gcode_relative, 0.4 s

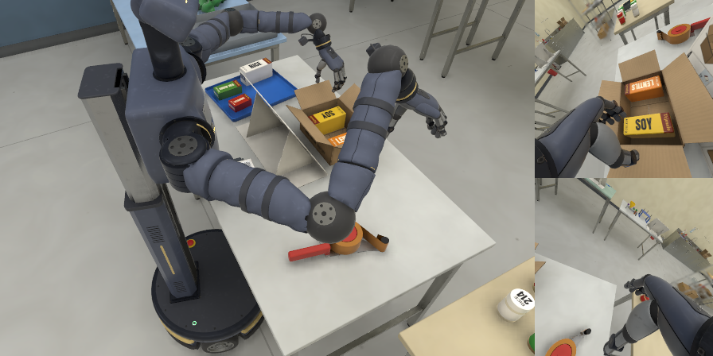R 586 -217 445, 0 0 -100, 100 0 0, 96, tips 15 -12 123, 21 106 124, 4 106 125, -13 107 122, -28 104 102. L 575 350 201, -13 0 -99, -63 77 8, 63, tips 15 -7 124, 21 -86 126, 4 -86 126, -13 -86 122, -28 -88 109. Base. Camera 154 -809 1024, 10 66 -75, 98 -18 -3

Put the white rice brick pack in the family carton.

T2 G91 G1 X-27.9 Y79.3 Z51.7 A5.3 B8.4 C33.5 S62.9
